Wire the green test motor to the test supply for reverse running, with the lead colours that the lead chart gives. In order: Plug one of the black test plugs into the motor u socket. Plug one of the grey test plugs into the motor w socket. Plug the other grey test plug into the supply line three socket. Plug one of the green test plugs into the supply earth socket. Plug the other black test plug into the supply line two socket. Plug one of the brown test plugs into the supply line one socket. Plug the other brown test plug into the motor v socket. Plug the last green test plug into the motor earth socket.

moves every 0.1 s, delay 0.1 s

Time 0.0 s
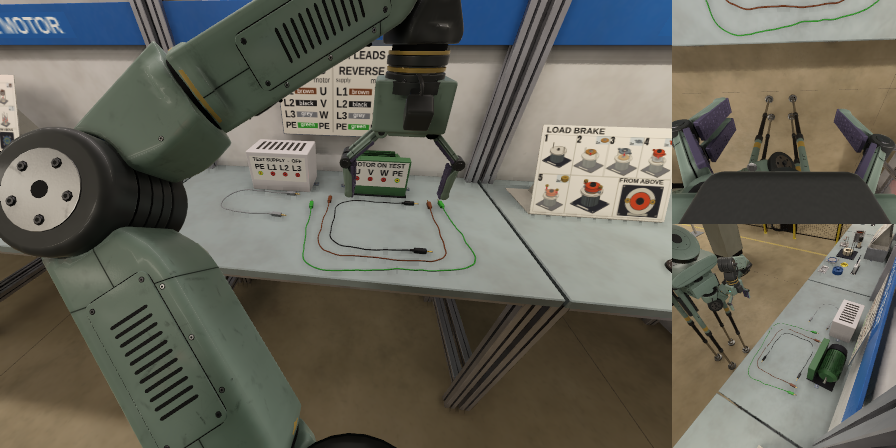C537 R525544329500600500599500485120e453526295 E509537

hold
B502501500
B507505500
B515510501
B523515502
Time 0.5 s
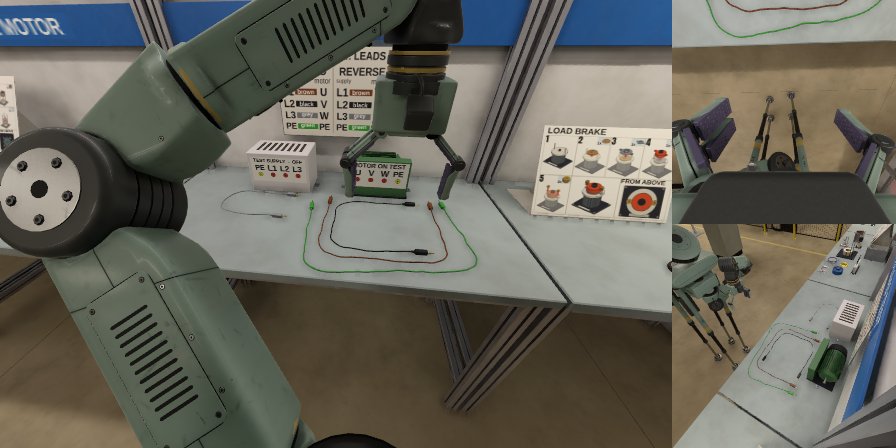C537 R525544329500600500599500485120e454526295 E509537

B530520502
B536524502
B541527502
B546530503
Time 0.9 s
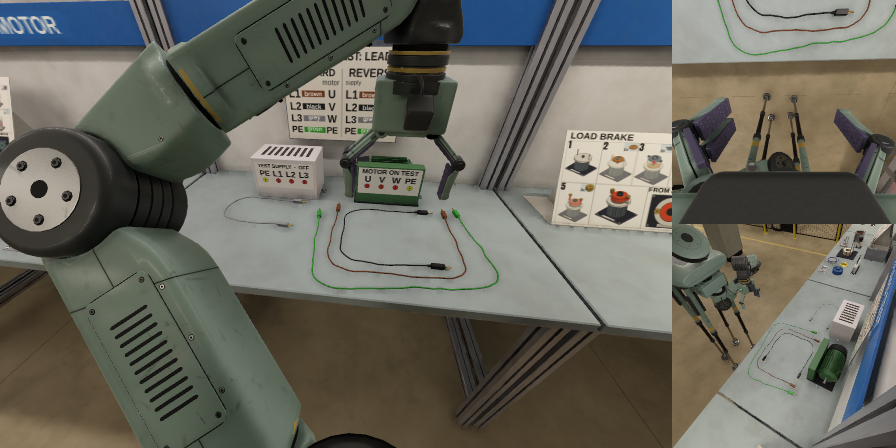C537 R525544329500600500599500485120e455526293 E509537

B550533503
B554536503
B557538503
B559539503
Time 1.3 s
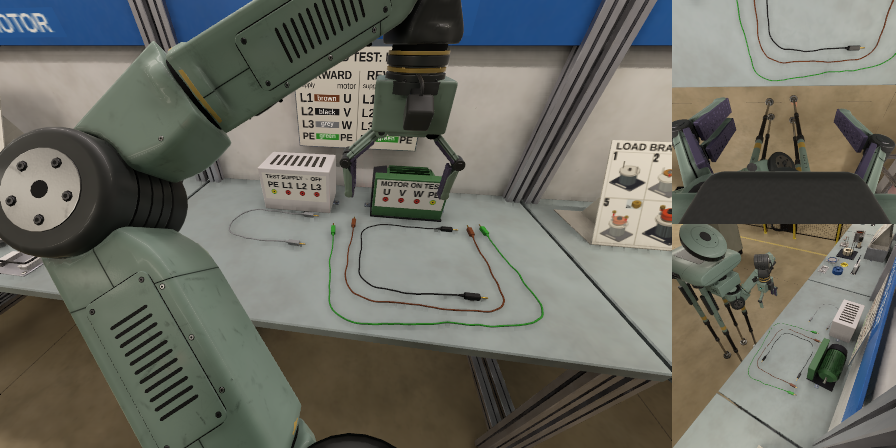C537 R525544329500600500599500485120e455526292 E509537

B559539503
B558539504
B556537504
B553535503
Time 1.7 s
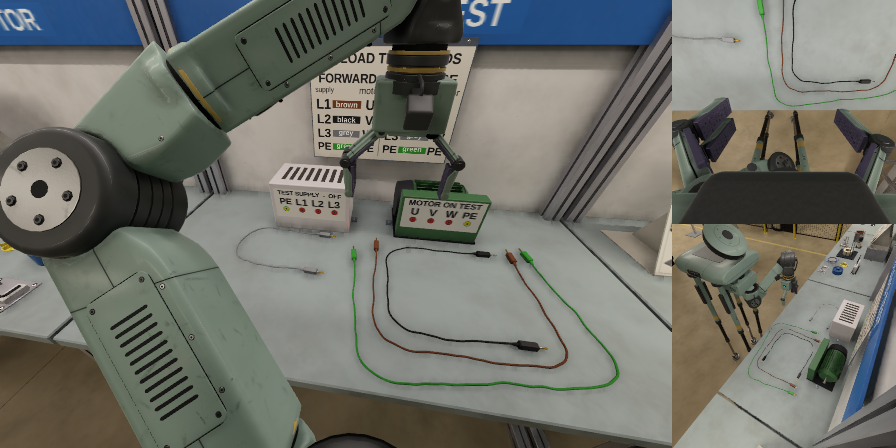C537 R525544329500600500599500485120e455526292 E509537

B551534502
B546531502
B542528503
B535523503
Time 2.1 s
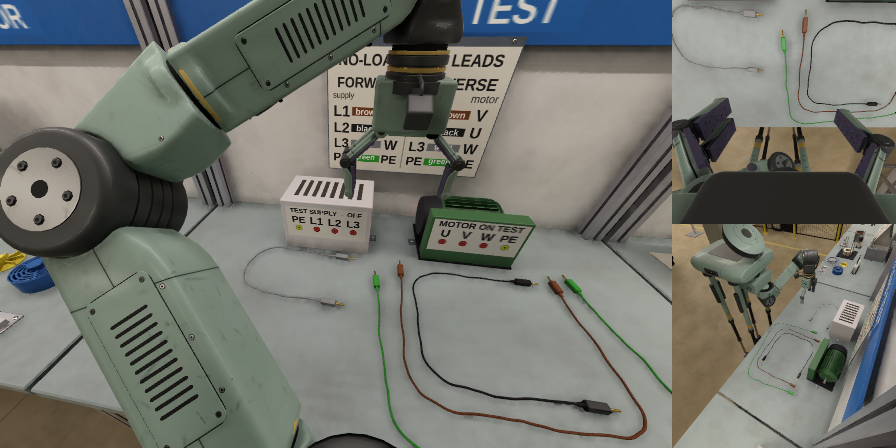C537 R525544329500600500599500485120e455526293 E509537

B528518502
B522514501
B514509500
B507505500
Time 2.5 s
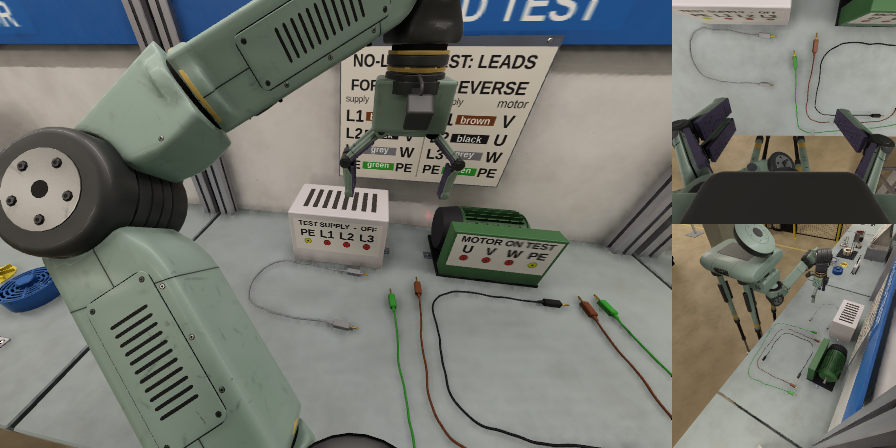C537 R525544329500600500599500485120e454526294 E509537

hold
hold
hold
hold
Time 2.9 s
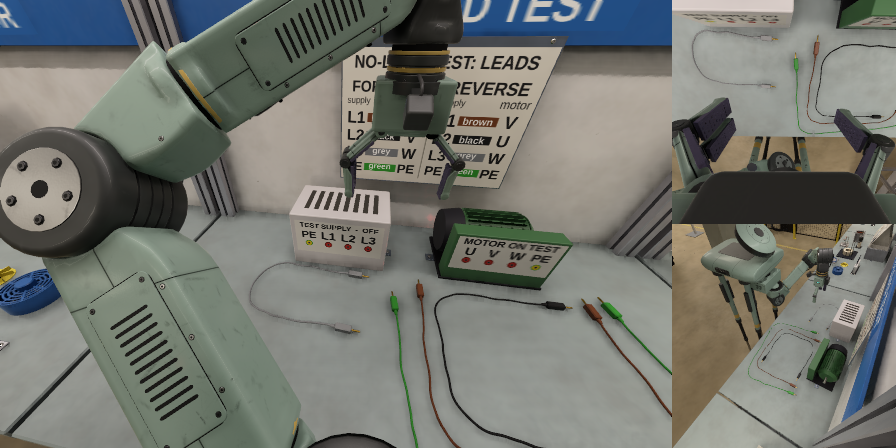C537 R525544329500600500599500485120e453526295 E509537

hold
E497504
E493511
E491514
hold
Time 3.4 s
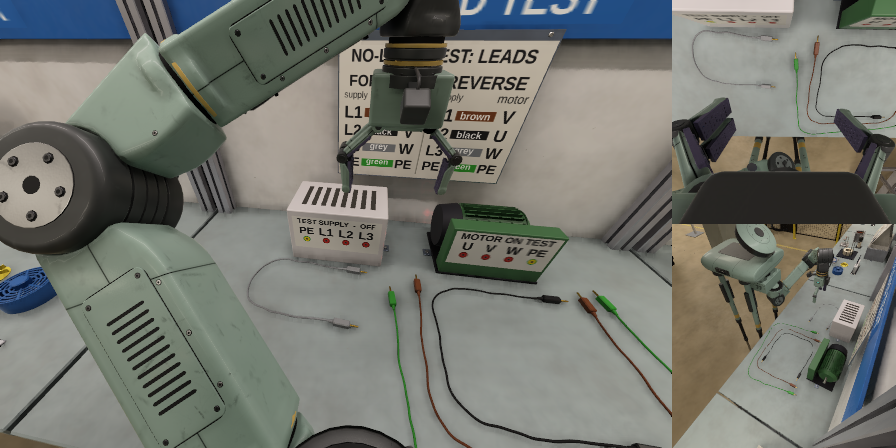C538 R523543330500600500599500487120e452526295 E508538

hold
hold
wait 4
R503503500500501500460
R508507500500503500460
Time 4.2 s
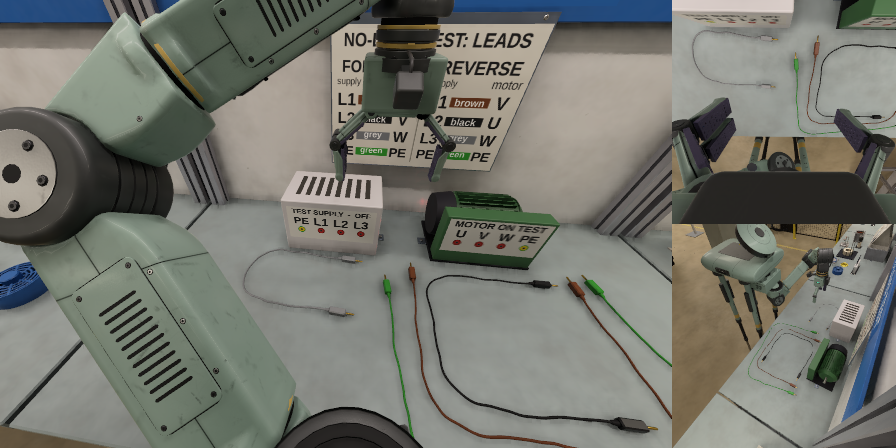C540 R521543330500600500599500489120e451525294 E507540

R519517499500508501460
R531526499500512501460
R541534499500516501460e519506524
R546538499501518501460e524510529
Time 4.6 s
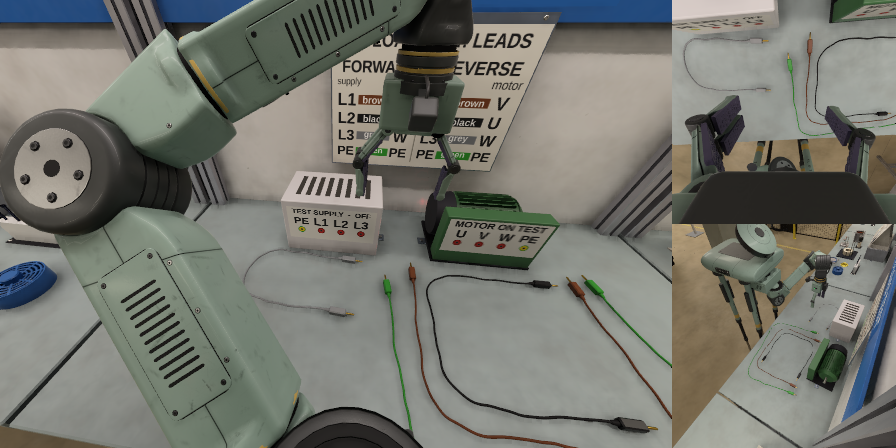C540 R529550330499600500598501478098e454527299 E507540

R548538498501519501460e531521540
R551538498501519501460e537522541
R554535499501519501463e541515533
R555531499501519500500e545510526
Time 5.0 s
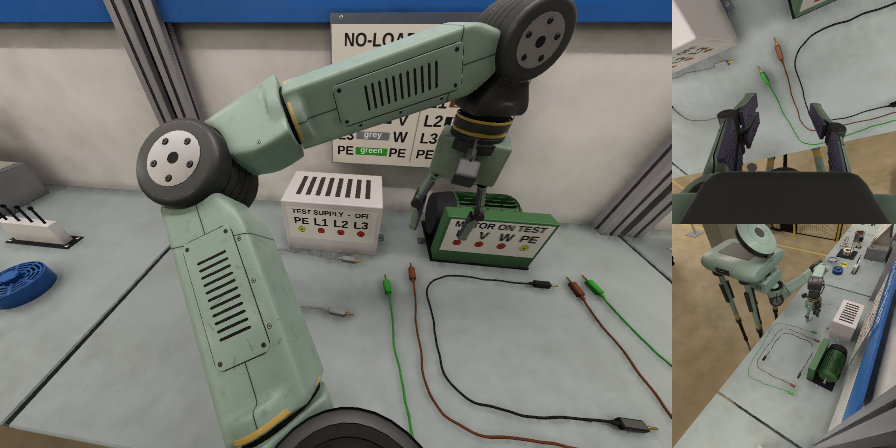C540 R550566329497600501588504452061e468534314 E507540

R557527499501519500500e548508522
R557524500502519500500
R560522500502519500500
R560519501502518500500
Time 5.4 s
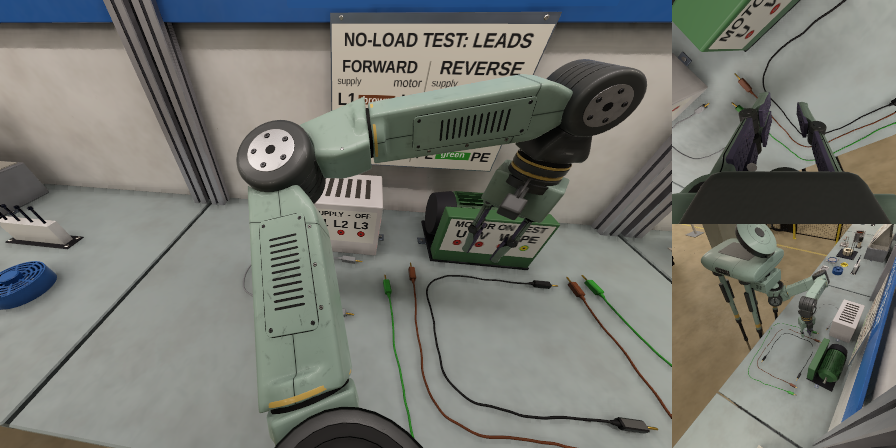C540 R574578329495600504570506429034e489537325 E507540

R560518502502519500500
R560519503502519500500
R560522505502519499500
R556524508502519499500
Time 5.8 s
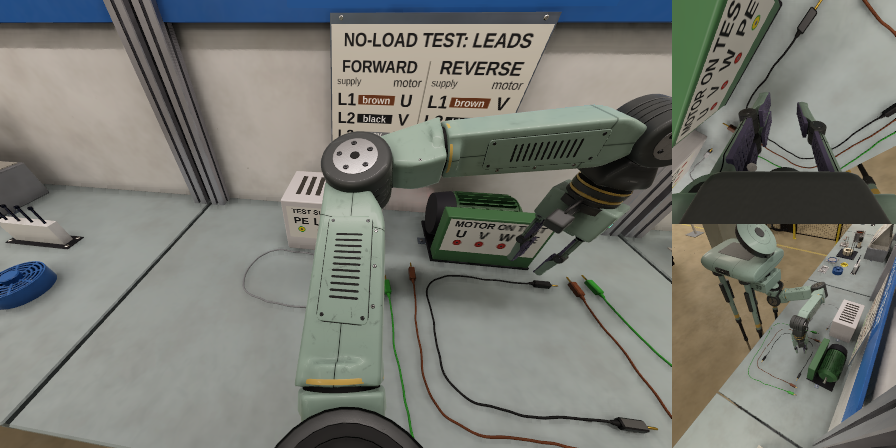C540 R600587330495600507548508413034e514543329 E507540

R545528513502517499500
R532529516502514499500
R518522514501509499500
R508512509501505499500
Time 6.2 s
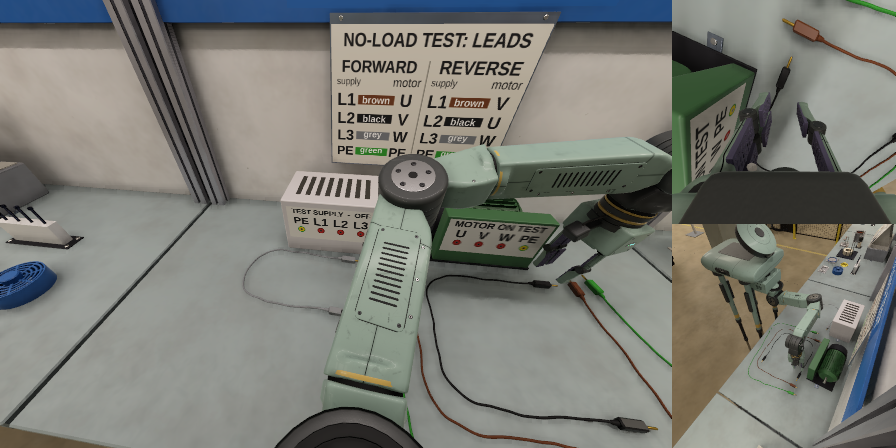C540 R620598335497600509525510404034e532551328 E507540

R502504505
hold
hold
hold
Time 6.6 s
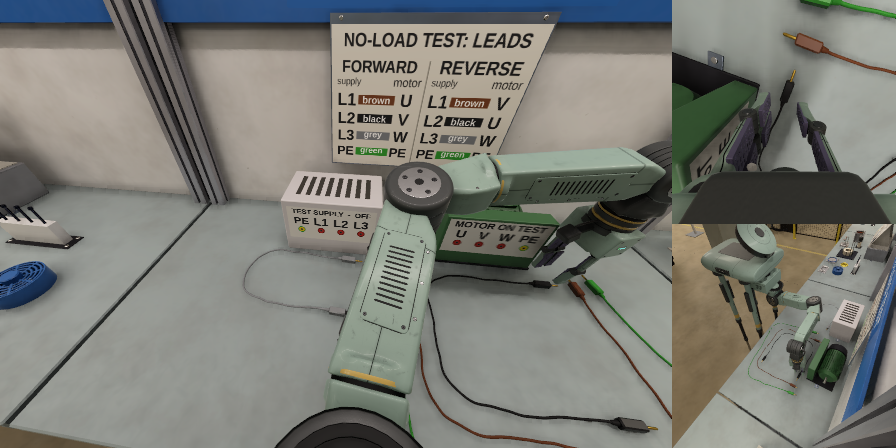C540 R622602337498599510520510403034e533553328 E507540

R500503500
R500508501500501500500
R501515502
R501519502500501500500
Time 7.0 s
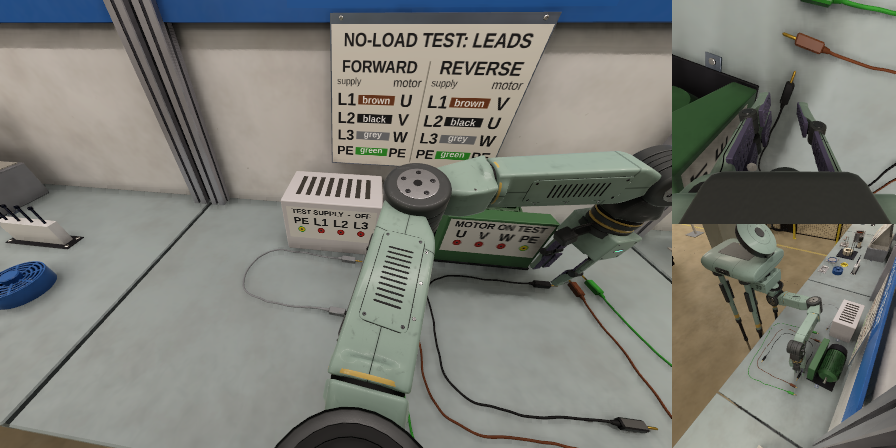C540 R622604337498599510520510402034e533553329 E507540

R501520501
R500518502
R499513502
R500508501
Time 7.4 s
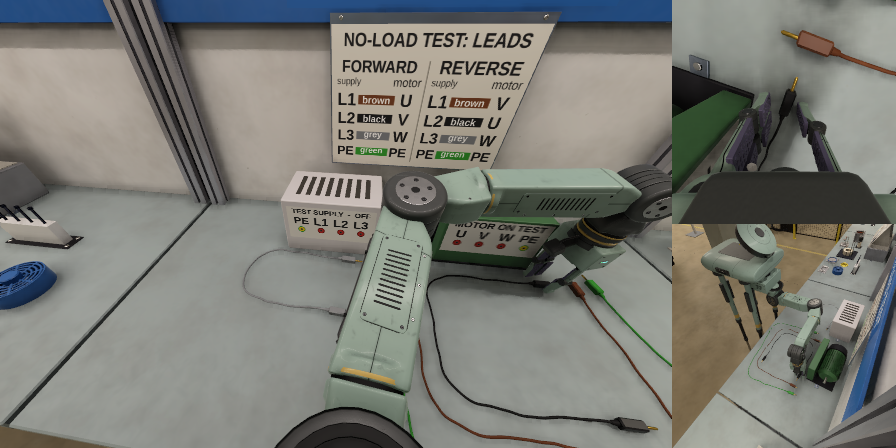C540 R622612338498599510519510402034e533557330 E507540

R500504500
hold
R500501500500500500466
hold
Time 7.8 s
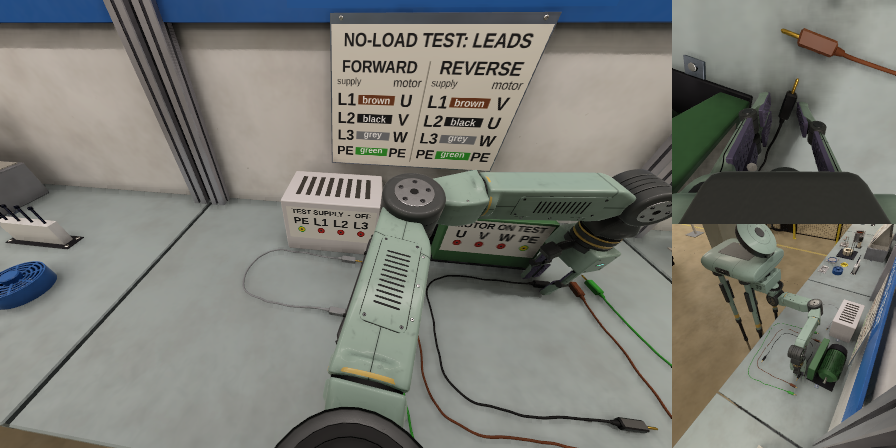C540 R622614338498599510519510402034e533558330 E507540

hold
hold
hold
hold
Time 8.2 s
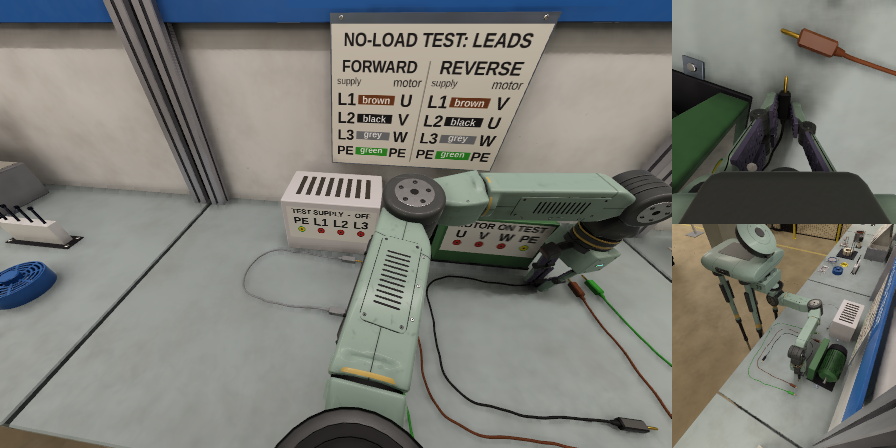C540 R622614338498599510519510402014e533559330 E507540

hold
hold
hold
hold
R499497498
